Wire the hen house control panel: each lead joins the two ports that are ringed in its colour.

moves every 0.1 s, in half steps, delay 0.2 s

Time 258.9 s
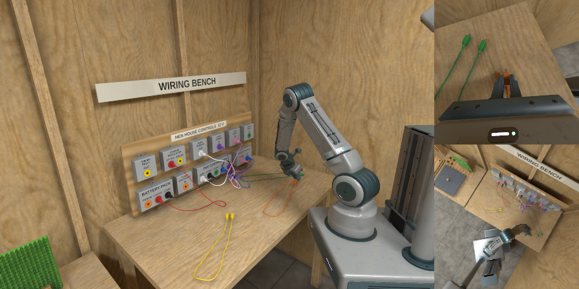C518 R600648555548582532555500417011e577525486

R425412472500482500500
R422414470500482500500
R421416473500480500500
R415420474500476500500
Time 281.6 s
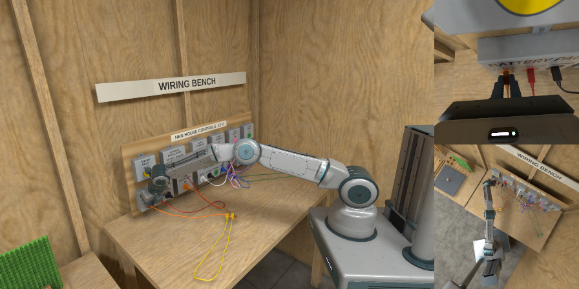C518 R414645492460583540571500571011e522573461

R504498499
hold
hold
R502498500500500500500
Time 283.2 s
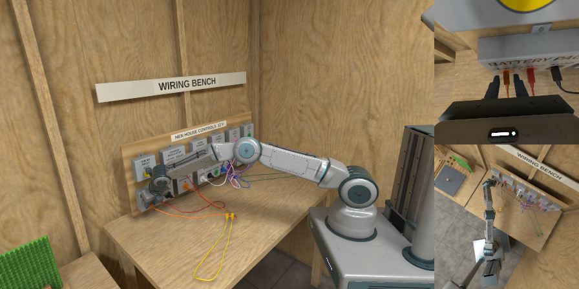C518 R415645492459582540570500571030e523571461

R503488497
R508468492
R513440486
R516418483
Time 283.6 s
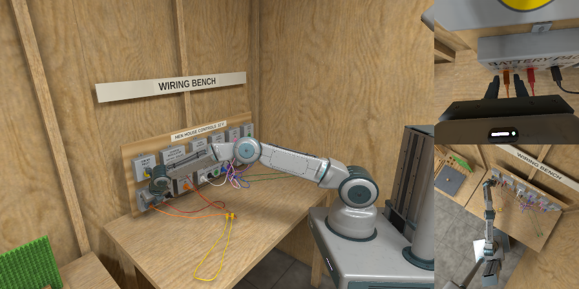C518 R415644492459582540570500571030e523569460

R520400481
R522392480
R530390478500502500500
R540394480500506500500
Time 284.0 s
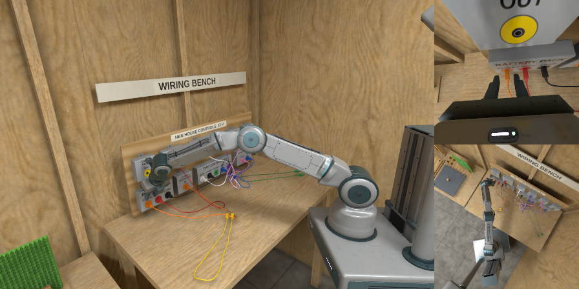C518 R418627488459582540570500571030e529555459

R564412484500514500500e551420489
R588440490500524500500e561416487
R609472497500532498500
R617494499500536498500
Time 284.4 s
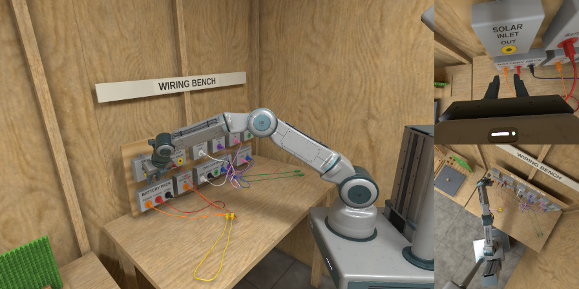C518 R428608484461581543574500567030e539539456

R622508500500538498500
R623512504500538500500
R623512504500538500500
R623512504500538498500e554458484
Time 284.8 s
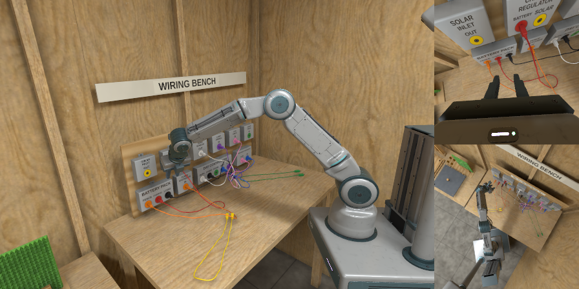C518 R451606485473582551588500547030e551525450

R623512504498538499500
R623514504498538499500
R620520503500538498500
R616532502500538498500
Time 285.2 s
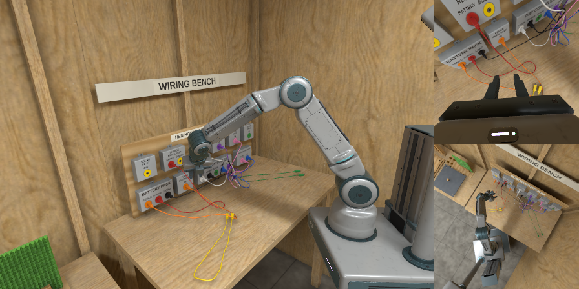C518 R476608486486582556597501523030e563517447

R599556502500532498500
R577582503500524500500
R546604503500514500500
R521614501500508498500
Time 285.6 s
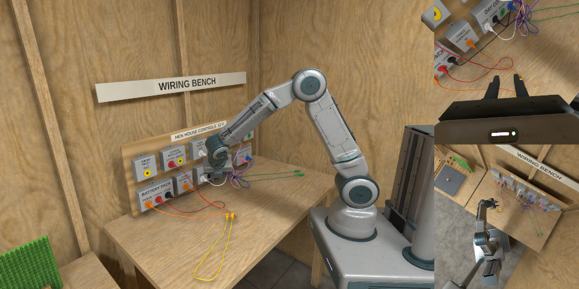C518 R498616486500582558600500499030e566515445

R506610500e431544513
R500602498
R500582500
R500562498
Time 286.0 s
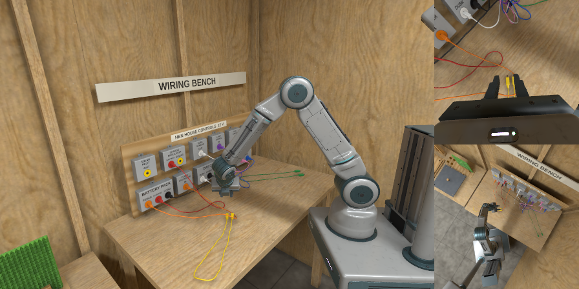C518 R502638487504582558600499494030e554523447

R500536500
R500514500
hold
hold
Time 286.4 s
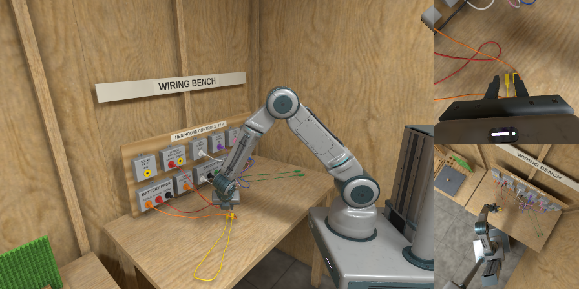C518 R502649487504582558600499494030e548527446

hold
R500500500500500500489
R500504498
R499506494
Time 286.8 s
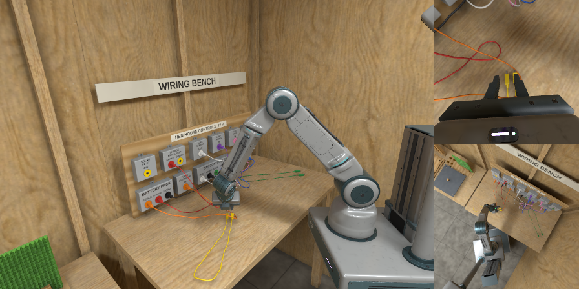C518 R502649486504582558600500494030e548527446

R498508492
R500508492
R500510494499500502500
R499510494
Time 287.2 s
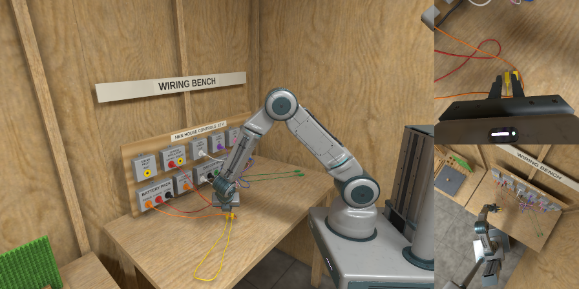C518 R502651485504582558600500494019e547528446

R499508494
R498508492
R500508492500502500500
R500508494
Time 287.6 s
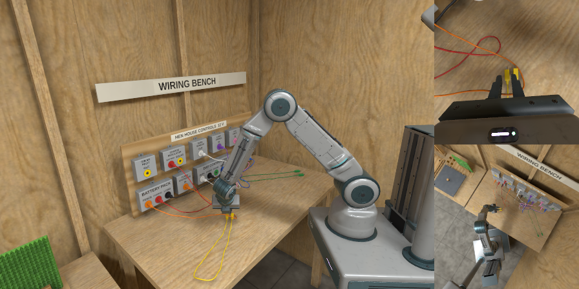C518 R502652484503582557600500494019e546529445

R499508494
R498508492
R498508492
R498508492
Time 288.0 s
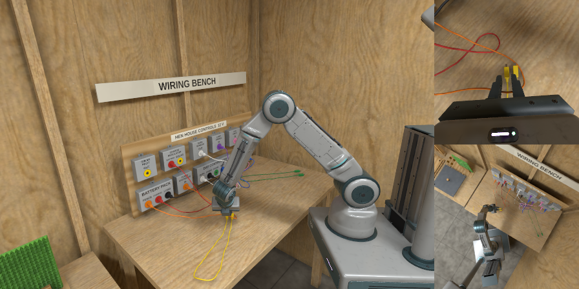C518 R502654482503582557600501493019e545530444

R499510494
R499510494
R499510496
R500510498
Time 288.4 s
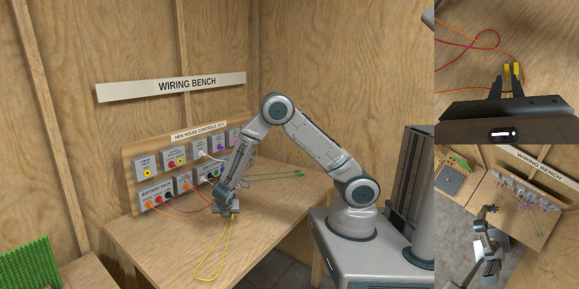C518 R501656481503582557600500493019e543531443

R500510500
R500512500
R500512500
R500512500
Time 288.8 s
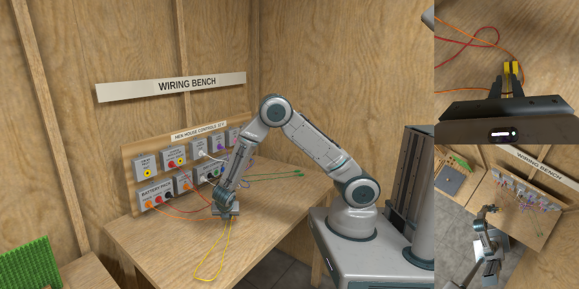C518 R501658481503582557600501493019e542533443

R500508500
R500506500
R500500500
hold
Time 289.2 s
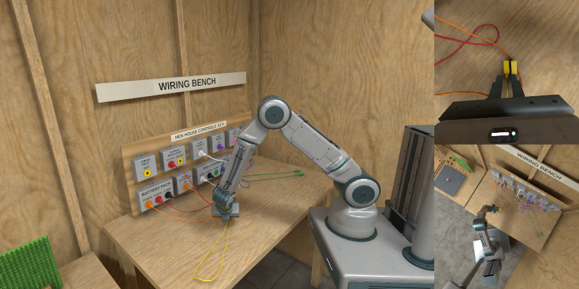C518 R501660481503582557600501493019e541534443

hold
hold
hold
hold
